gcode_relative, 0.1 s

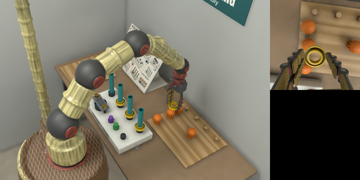R 667 260 898, 0 -1 -100, 39 -92 1, 57. Base. Camera 27 -809 2144, 25 68 -69, 95 -31 4

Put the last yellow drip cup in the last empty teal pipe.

G91 G1 X-15.7 Y13.8 Z10.5 A0.0 B0.0 C0.0 S53.6
